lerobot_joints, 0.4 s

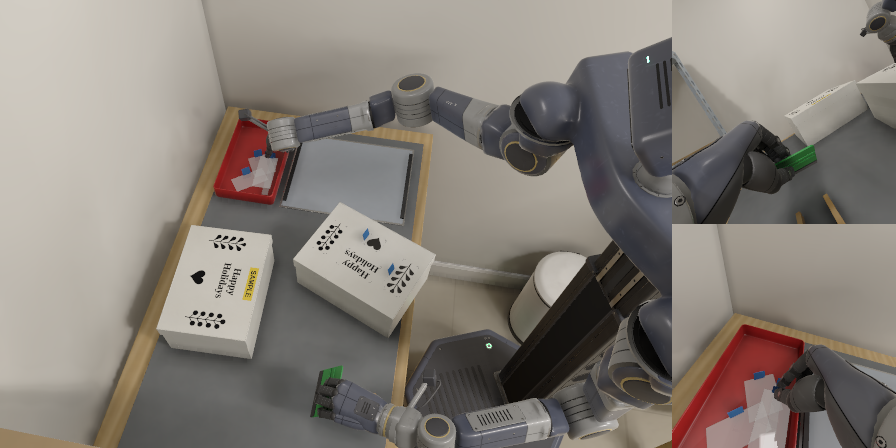R joints 55 70 -91 44 39 -73 131, 552 -605 71, 37 -10 -92, -50 -86 -11, 0, tips 15 41 125, 16 53 126, 7 44 68, -10 41 61, -21 40 55. L joints -40 1 40 93 63 -41 -59, 524 56 95, 44 -45 -77, -69 38 -62, 1, tips 15 -38 124, 21 -53 125, 4 -54 125, -12 -54 120, -27 -53 109. Torso joints 675. Base. Camera 587 380 1209, -12 -53 -84, -98 21 1
{"right_j1.pos": 54.8, "right_j2.pos": 70.2, "right_j3.pos": -90.9, "right_j4.pos": 43.8, "right_j5.pos": 38.6, "right_j6.pos": -72.9, "right_j7.pos": 130.6, "right_grip.pos": 0, "right_thumb_x.pos": 14.9, "right_thumb_y.pos": 41.3, "right_thumb_z.pos": 124.9, "right_index_x.pos": 16.3, "right_index_y.pos": 53.2, "right_index_z.pos": 125.8, "right_middle_x.pos": 6.6, "right_middle_y.pos": 43.6, "right_middle_z.pos": 67.9, "right_ring_x.pos": -9.6, "right_ring_y.pos": 41.2, "right_ring_z.pos": 61.1, "right_little_x.pos": -21.2, "right_little_y.pos": 40.3, "right_little_z.pos": 55.2, "left_j1.pos": -40.2, "left_j2.pos": 0.7, "left_j3.pos": 40.0, "left_j4.pos": 93.0, "left_j5.pos": 63.4, "left_j6.pos": -41.2, "left_j7.pos": -59.2, "left_grip.pos": 1, "left_thumb_x.pos": 15.0, "left_thumb_y.pos": -38.2, "left_thumb_z.pos": 124.2, "left_index_x.pos": 21.5, "left_index_y.pos": -53.4, "left_index_z.pos": 124.9, "left_middle_x.pos": 4.2, "left_middle_y.pos": -54.4, "left_middle_z.pos": 124.6, "left_ring_x.pos": -11.5, "left_ring_y.pos": -53.8, "left_ring_z.pos": 120.1, "left_little_x.pos": -27.4, "left_little_y.pos": -53.3, "left_little_z.pos": 108.6, "t1.pos": 674.6, "forward.pos": 0.0, "left.pos": 0.0, "turn_left.pos": 0.0}

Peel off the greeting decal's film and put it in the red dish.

{"right_j1.pos": 52.6, "right_j2.pos": 67.2, "right_j3.pos": -90.8, "right_j4.pos": 38.9, "right_j5.pos": 36.6, "right_j6.pos": -68.8, "right_j7.pos": 131.6, "right_grip.pos": 0, "right_thumb_x.pos": 15.0, "right_thumb_y.pos": 40.3, "right_thumb_z.pos": 124.9, "right_index_x.pos": 16.3, "right_index_y.pos": 54.4, "right_index_z.pos": 125.8, "right_middle_x.pos": 6.6, "right_middle_y.pos": 43.6, "right_middle_z.pos": 67.8, "right_ring_x.pos": -9.7, "right_ring_y.pos": 41.3, "right_ring_z.pos": 61.6, "right_little_x.pos": -20.9, "right_little_y.pos": 40.3, "right_little_z.pos": 55.1, "left_j1.pos": -40.2, "left_j2.pos": 0.6, "left_j3.pos": 40.0, "left_j4.pos": 93.1, "left_j5.pos": 63.5, "left_j6.pos": -41.2, "left_j7.pos": -59.2, "left_grip.pos": 0, "left_thumb_x.pos": 16.5, "left_thumb_y.pos": -53.2, "left_thumb_z.pos": 118.9, "left_index_x.pos": 20.4, "left_index_y.pos": -43.1, "left_index_z.pos": 120.8, "left_middle_x.pos": 4.4, "left_middle_y.pos": -50.6, "left_middle_z.pos": 122.7, "left_ring_x.pos": -11.2, "left_ring_y.pos": -51.6, "left_ring_z.pos": 118.7, "left_little_x.pos": -26.9, "left_little_y.pos": -52.8, "left_little_z.pos": 108.6, "t1.pos": 674.6, "forward.pos": -0.1, "left.pos": -0.2, "turn_left.pos": 0.0}
